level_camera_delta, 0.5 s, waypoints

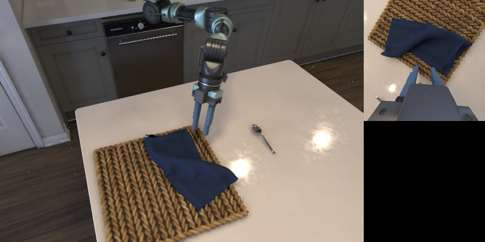R 62 577 580, -13 95 -27, -74 9 67, 32. Camera 666, 0 69 73, 100 -1 0

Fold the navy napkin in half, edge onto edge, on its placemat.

R459516552527553478503
